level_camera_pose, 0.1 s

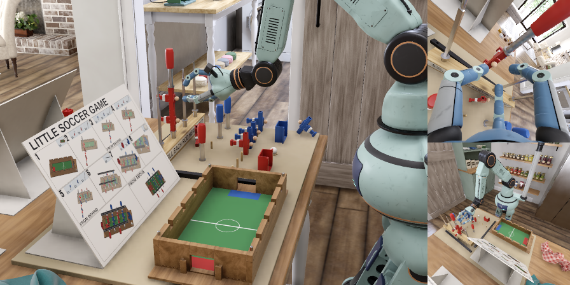R -79 462 1482, -88 34 33, 26 -24 94, 42, tips 0 -29 146, 25 15 147, -25 15 147. Base. Camera 661, -1 39 92, 100 2 0
R480615621412534533526476594042t500500500i500500500m500500500 B500500500

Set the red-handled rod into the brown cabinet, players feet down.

R479619620408522531530494595042t500500501i500500501
